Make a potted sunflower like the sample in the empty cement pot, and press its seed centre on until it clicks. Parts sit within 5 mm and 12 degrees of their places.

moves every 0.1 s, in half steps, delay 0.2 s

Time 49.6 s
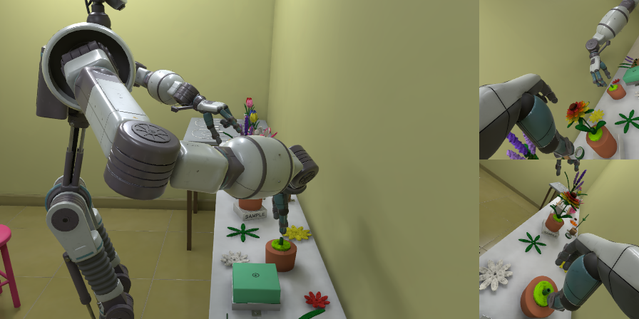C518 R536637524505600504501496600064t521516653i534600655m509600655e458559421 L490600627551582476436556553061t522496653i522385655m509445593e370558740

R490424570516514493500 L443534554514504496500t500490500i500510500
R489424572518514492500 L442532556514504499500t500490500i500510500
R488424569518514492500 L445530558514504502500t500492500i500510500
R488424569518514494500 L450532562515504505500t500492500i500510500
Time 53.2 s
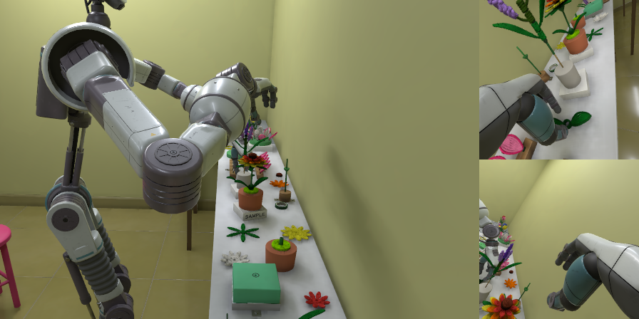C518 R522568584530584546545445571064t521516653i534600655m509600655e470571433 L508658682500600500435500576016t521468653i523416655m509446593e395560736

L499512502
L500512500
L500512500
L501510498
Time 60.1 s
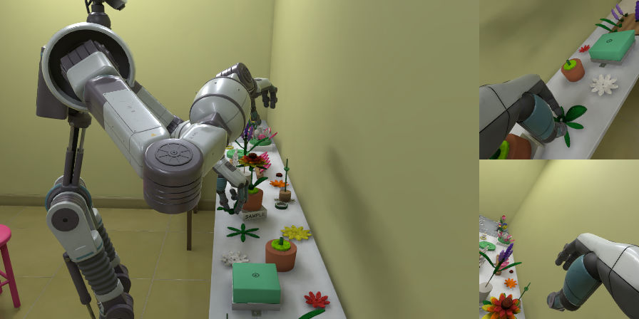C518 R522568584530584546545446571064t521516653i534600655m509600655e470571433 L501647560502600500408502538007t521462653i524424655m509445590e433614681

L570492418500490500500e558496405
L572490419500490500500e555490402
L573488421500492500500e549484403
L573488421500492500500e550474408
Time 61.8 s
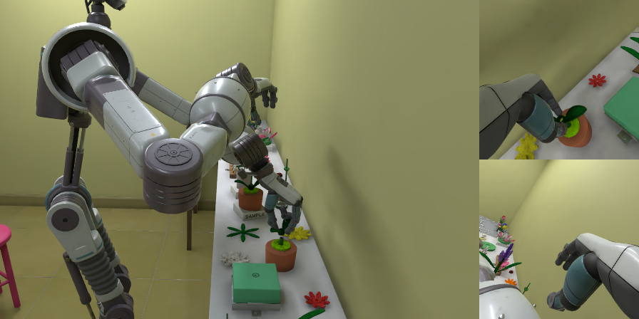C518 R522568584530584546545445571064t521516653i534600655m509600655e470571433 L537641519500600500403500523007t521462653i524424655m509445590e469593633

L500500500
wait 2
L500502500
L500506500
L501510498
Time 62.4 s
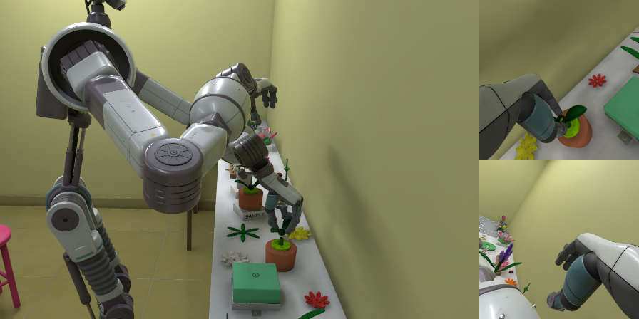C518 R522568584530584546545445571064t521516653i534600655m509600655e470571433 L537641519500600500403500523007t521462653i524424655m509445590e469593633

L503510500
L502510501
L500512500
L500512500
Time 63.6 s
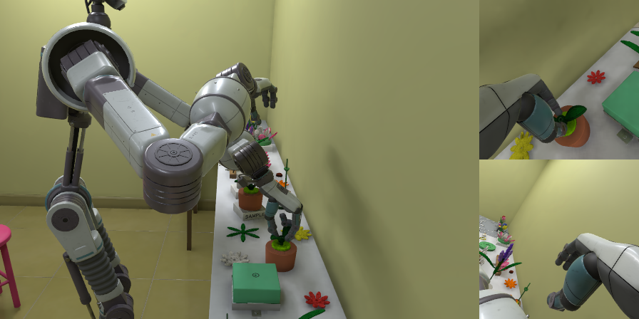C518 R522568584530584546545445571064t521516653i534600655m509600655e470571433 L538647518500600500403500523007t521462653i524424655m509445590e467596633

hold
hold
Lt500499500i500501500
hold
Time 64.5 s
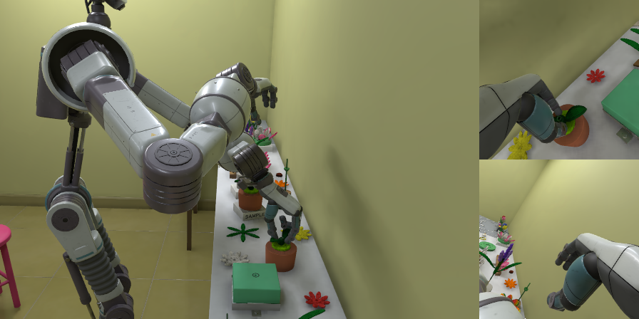C518 R522568584530584546545445571064t521516653i534600655m509600655e470571433 L538649518500600500403500523008t521462653i524423655m509445590e467597632

Lt500504500i499495500m500500501
Li499495500m500500502
hold
Lm500500502
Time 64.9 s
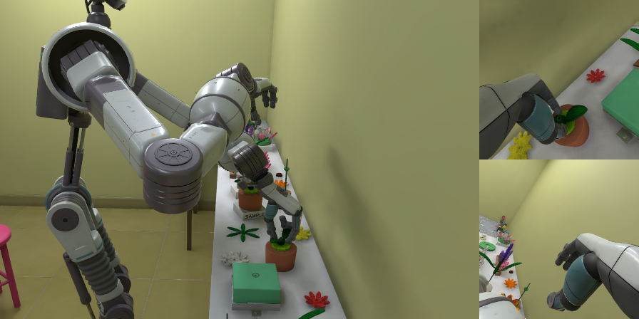C518 R522568584530584546545445571064t521516653i534600655m509600655e470571433 L538649518500600500403500523012t521465653i523420655m509445590e467597632

hold
hold
L500498500
hold
hold
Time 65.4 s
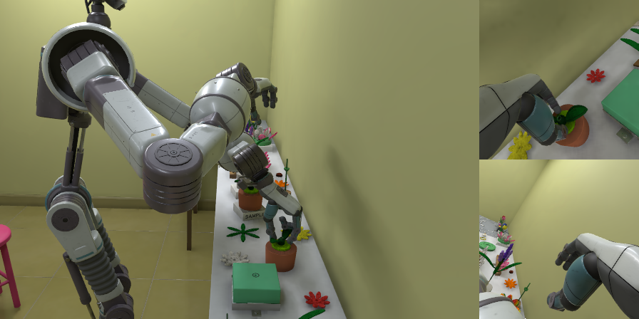C518 R522568584530584546545445571064t521516653i534600655m509600655e470571433 L538649518500600500403500523016t521467653i523417655m509446593e467597632

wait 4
L499500502
hold
hold
hold
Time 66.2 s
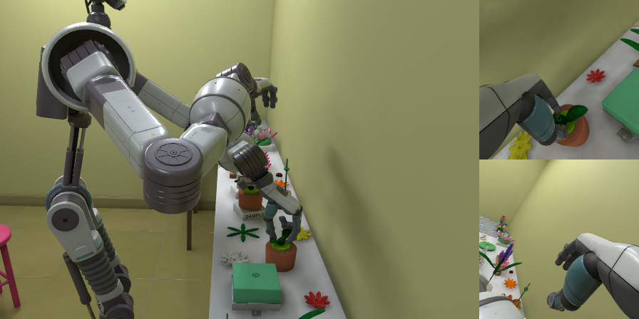C518 R522568584530584546545445571064t521516653i534600655m509600655e470571433 L538649519500600500403500523016t521467653i523417655m509446593e467597633

R504486501 L498472499e509484502
R506474502 L500448500498500499500e524458512
R507466504 L499442502497500492500e528448526
R509472505t500502500i500498500m500498500 L492464509495502485500e511474536
R512476510498500499500t500505500i500495500m500495500 L487480512491502477500e492504546
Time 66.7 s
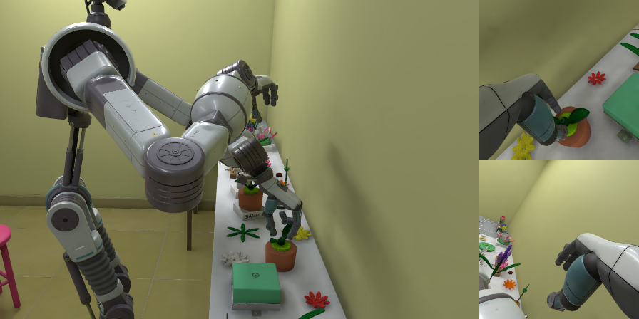C518 R523565584530584546545445570064t521516653i534600655m509600655e471571434 L538643518501600500403501523016t521467653i523417655m509446593e469593634

R517486520497500497500t500505500m500495500 L480488520489502470500
R525518542494502500500t500505500i500494500m500495500 L470494532487504466500
R535550561490502502500t500504500i500494500m500495500 L457496547487504466500
R540570574489502504500t500504500m500496500 L444496565488504471500e447534596
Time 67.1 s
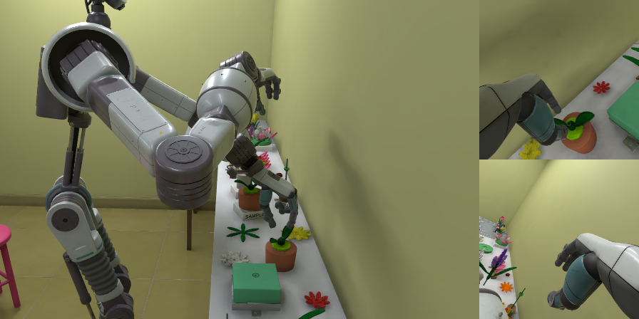C518 R526560586530584545545446571056t521519653i534596655m509596655e476571438 L536637521517598494404518523016t521467653i523417655m509446593e469591643

R538574575489502507500t500504500 L434496580490504475500e442526605
R535576572488502508500t500501500i500498500 L430496585494504479500e437520607
R537580571487502510500t500502500m500498500 L427502585497504485500e435516600
R538578569487502510500i500500499m500499500 L430498585496504489500e435508597
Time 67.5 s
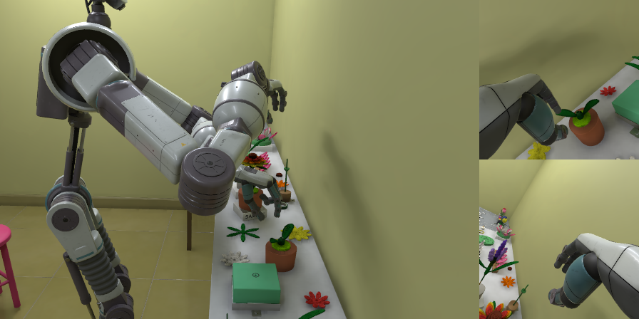C518 R533573600527588539547453574046t522524653i534591655m509591655e486583455 L526635533538591485412540523016t521467653i523416655m509446593e458598662

R538580569485502511500 L430502585497504492500e431502596
R537582571481502513500i500501500 L432502586498504493500e426498592
R537580571480502514500 L434500586499504492500e422492591
R537580574479502516500 L433502587499504492500e416488592
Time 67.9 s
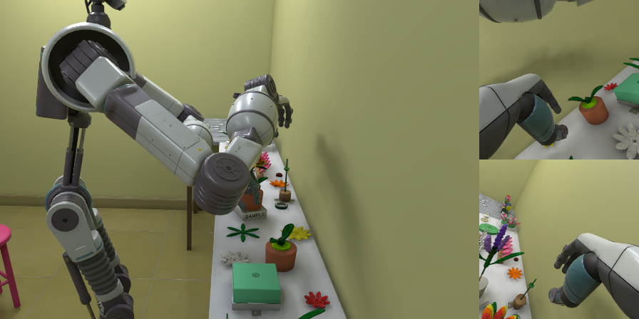C518 R540588612521593531551463578044t522525653i534590655m509590655e493590473 L513635549545587481416549525016t521467653i523416655m509446593e444601683

R535580572476502516500 L433502587499506492500e408484592
R532574570476504516500 L438502591498508490500e399476593
R530568563478504513500 L443504594498508487500e389468592
R521556549484502510500 L449506596499510486500e382460589
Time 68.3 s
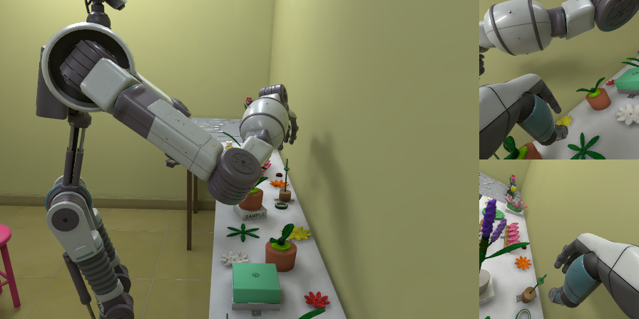C518 R548608629508599513555484582044t522525653i534591655m509590655e500592494 L497635569551583479421555527016t521467653i523417655m509446593e427598703

R514536533490500505500 L457508600500514487500e380446584
R507518514496500502500 L468510602502516494500e390430579
L480514604503516503500e402422569
R501498498 L486512599503516508500e421418556
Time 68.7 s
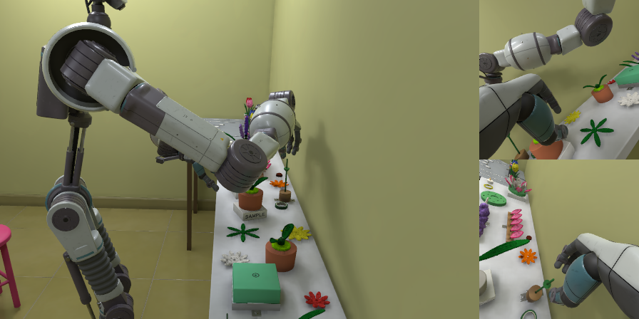C518 R553620639500600501557499582044t522525653i534591655m509590655e504592510 L487635589557578474429563532016t521467653i523416655m509446593e403590722

L489514590505514512500e438422545
L493512570505510512500
L497506550504506511500
L499504526502504507500
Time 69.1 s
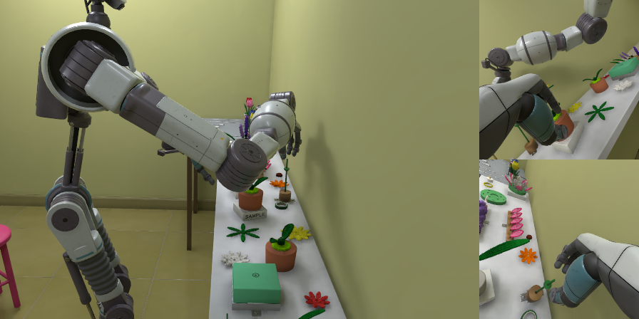C518 R553621640500600500557500582044t522525653i534591655m509590655e504592511 L483638610551581470431559542016t521467653i523417655m509446593e385573734

hold
L502500501
hold
R500504500
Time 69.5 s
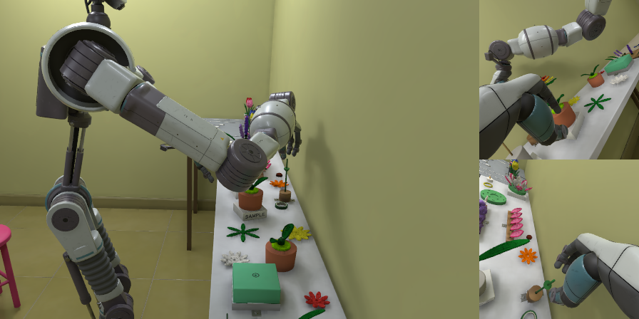C518 R553621640500600500557500582044t522525653i534591655m509590655e504592511 L482639616546584470430555545016t521467653i523417655m509446593e381568736

R499520502
R499536502
R500542500
R500536500
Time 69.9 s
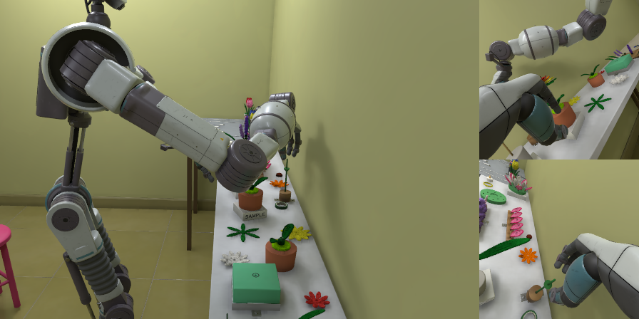C518 R553623640500600500557500582044t522525653i534591655m509590655e504592511 L482639617546584470430555545016t521467653i523417655m509446593e381568736

R499532502
R499530502
R500528500
R500526500
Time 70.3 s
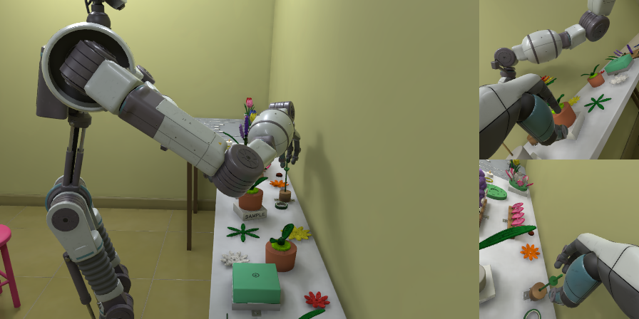C518 R553631640500600500557500582044t522525653i534591655m509590655e502596511 L482639616546584470430555545016t521467653i523417655m509446593e382568736

R500516500
hold
hold
Rt500502500i500497500m500498500
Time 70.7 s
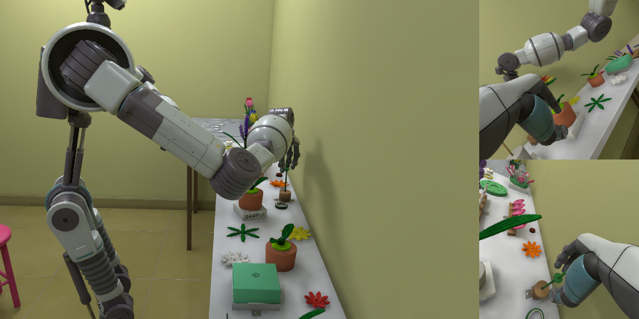C518 R553636640500600500557500582044t522525653i534591655m509590655e500598511 L482639617546584470430555545016t521467653i523417655m509446593e382568736

Rt500505500i500494500m500495500
Ri500494500
Rt500505500i500494500m500495500
Rt500504500i500494500m500495500
Rt500504500i500494500m500495500
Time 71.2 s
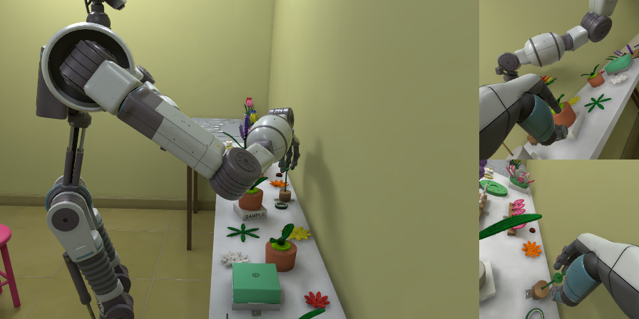C518 R553636640500600500557500582036t522529653i534586655m509586655e500598511 L482639617546584470430555545016t521467653i523417655m509446593e382568736

Rt499504500i500494500m500495500
Rt499504500i500494500m500495500
Rt500504500i500494500m500495500
Rt500505500i500494500m500495500
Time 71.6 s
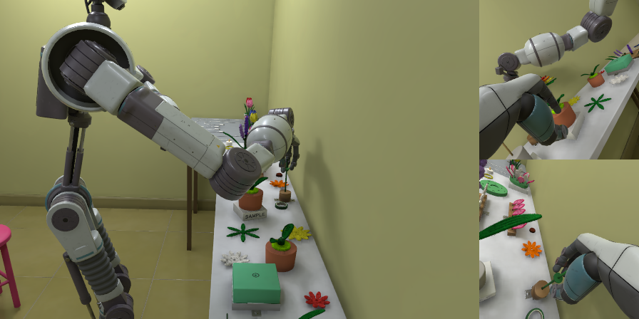C518 R553636640500600500557500582025t522534653i534578655m509580655e500598511 L482639617546584470430555545016t521467653i523417655m509446593e382568736

Rt500505500i500494500m500495500
Rt500501500i500498500m500499500
Rt500504499i499498499m500498499
Rt500505498
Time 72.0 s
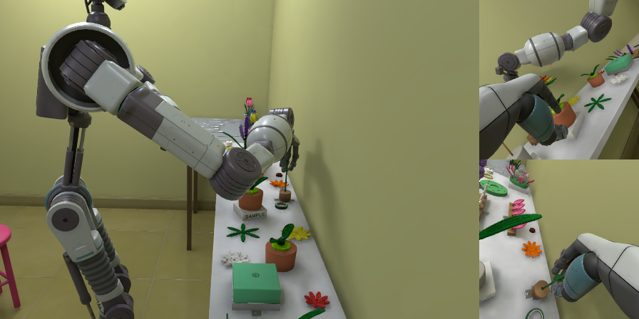C518 R553636640500600500557500582016t521537654i534572655m509575655e500598511 L482639617546584470430555545016t521467653i523417655m509446593e382568736

Rt501507499i499496499m500496499
hold
hold
hold
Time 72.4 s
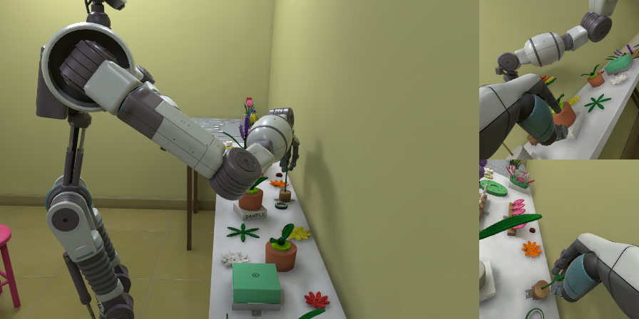C518 R553636640500600500557500582015t521538653i534572655m509575655e500598511 L482639617546584470430555545016t521467653i523417655m509446593e382568736

R500502500
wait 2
R498486499
R498472499
R500462500
R500464497t499503499i500497499m500498499
R500456494499502502500m500498499
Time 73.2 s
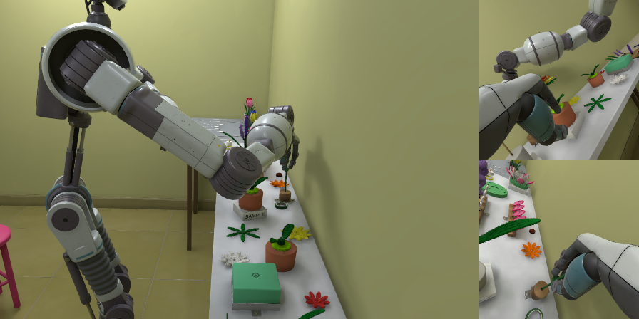C518 R552633640500600500557500582007t522542653i533569655m509572654e501597511 L482639617546584470430555545016t521467653i523417655m509446593e382568736

R501460493500504500500t499500500i500499500m500499500
R500478497t500502501i500498501m500497501
R500498500t500502501m500497501
Rt500504500m500496500
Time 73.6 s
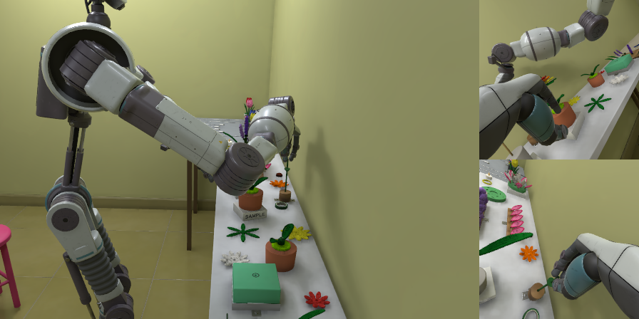C518 R552624639500600500558500581002t521545652i533566654m509570654e503594511 L482639617546584470430555545016t521467653i523417655m509446593e381568736

R500500500t500501500i500502500m500501500 L500500500
Rt500497500i500508500m500506500
Rt500492500i500511500m500509500
Rt500490500i500512500m500511500
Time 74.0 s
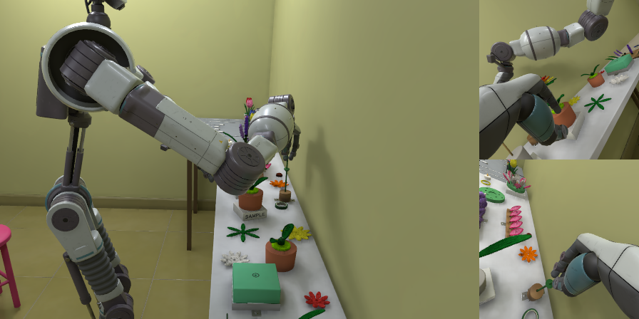C518 R552624639500600500559500581000t522547653i533565655m509567654e503594511 L482639617546584470430555545016t521467653i523417655m509446593e381568736

Rt500489500i500512500m500511500
Rt500488500i500511500m500511500
Rt500488500i500511500m500511500
hold
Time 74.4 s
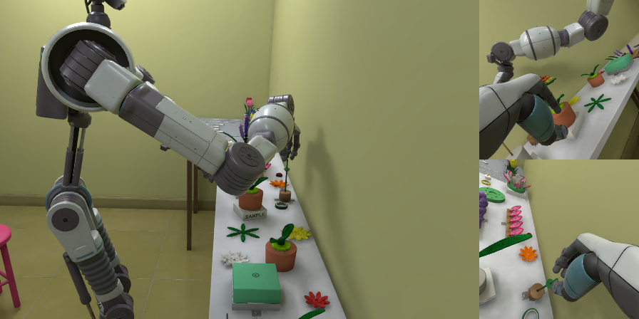C518 R552624639500600500559500581020t521538653i533579655m509579654e503594511 L482639616546584470430555545016t521467653i523417655m509446593e381568736

hold
hold
hold
R502512501i500501500
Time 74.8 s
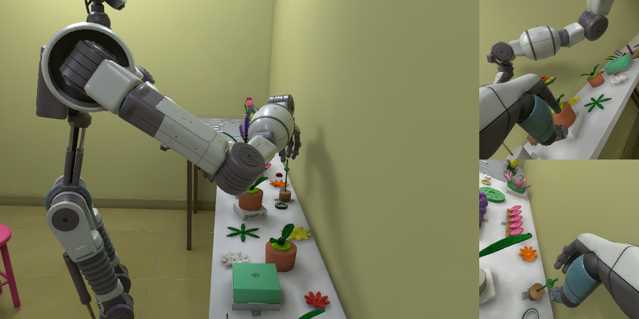C518 R552624639500600500559500581043t521526653i533589655m509590654e503594511 L482639616546584470430555545016t521467653i523417655m509446593e381568736

R502530501500498500500
R499538502
R500532500500498500500
R502524501
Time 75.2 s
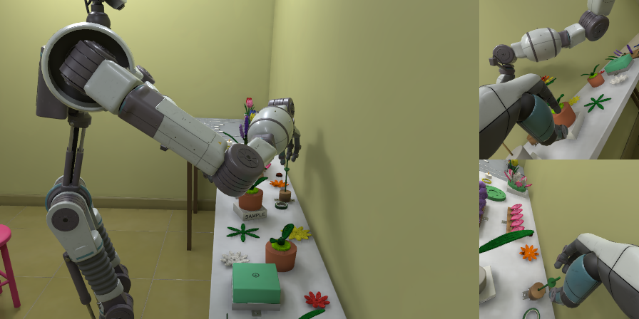C518 R552628639500600500558500582044t521526653i533590655m509590654e502595511 L482639616546584470430555545016t521467653i523417655m509446593e381568736

R502524501
R500526500
R500526500
R500518500
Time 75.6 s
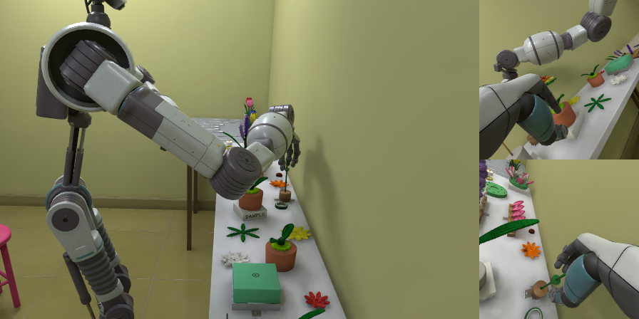C518 R553633639500600500557500582044t521526653i533590655m509590654e501597511 L482639616546584470430555545016t521467653i523417655m509446593e381568736

hold
hold
Rt500502500i500497500m500498500
Rt500505500i500494500m500495500
hold
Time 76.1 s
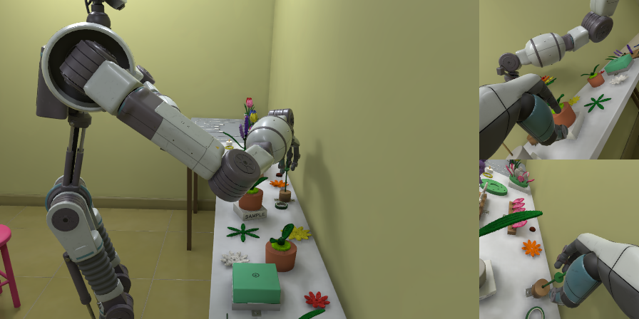C518 R553636639500600500557500582044t521526653i533590655m509590654e500599511 L482639616546584470430555545016t521467653i523417655m509446593e381568736

Rt500504500i500494500m500495500
Rt500504500i500494500m500495500
Ri500494500m500495500
Rt500504500i500494500m500495500
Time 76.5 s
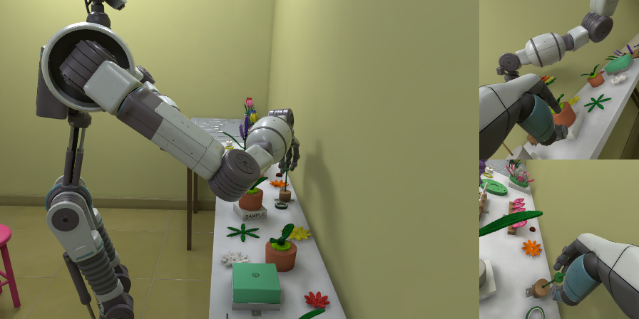C518 R552636639500600500557500582034t521530653i533585655m509585654e500599511 L482639616546584470430555545016t521467653i523417655m509446593e381568736

Rt500504500i500494500m500495500
Rt500504500i500494500m500495500
Rt500504500i500499499m500495500
Rt500504500i500500499m501500500
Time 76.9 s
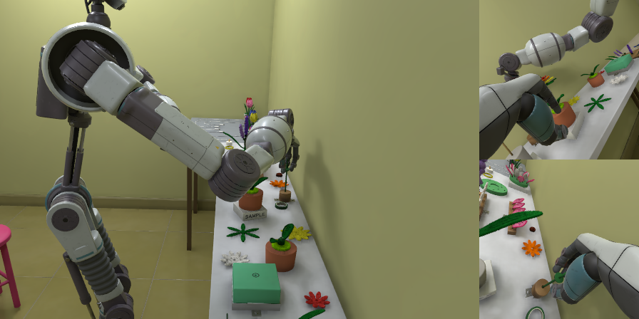C518 R552636639500600500557500582023t522535653i533577655m509579654e500599511 L482639616546584470430555545016t521467653i523417655m509446593e381568736

Rt500505500m500501500
Rt499500500m500499500
Rt500502499i500497499m500496499
hold
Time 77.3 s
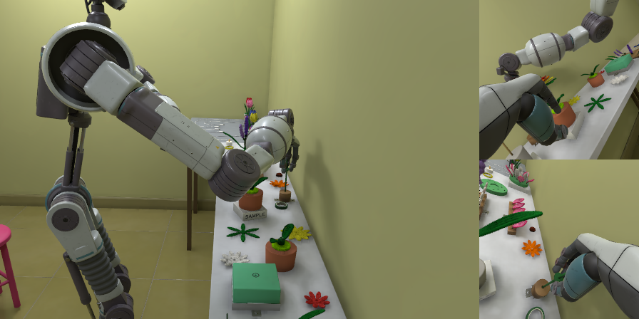C518 R553636639500600500557500582018t522539653i534577655m509577655e500599511 L482639617546584470430555545016t521467653i523417655m509446593e381568736

hold
hold
Rt500503500i499498500 L500500500
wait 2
Rt501503499
R498496499i500497499
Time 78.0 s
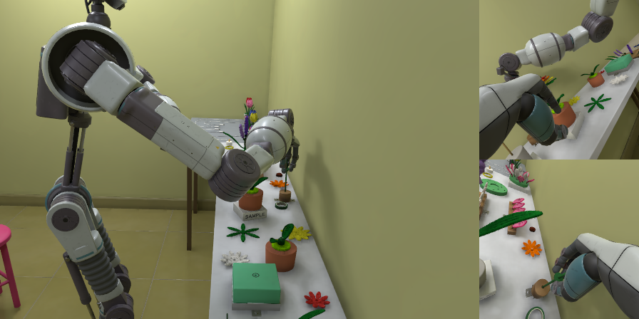C518 R553636639500600500557500582016t522539653i534576655m509576655e500599511 L482639617546584470430555545016t521467653i523417655m509446593e381568736

R498482499
R500468497t500504499m499496499
R500462497t500503499i499497499
R498464496t499502500
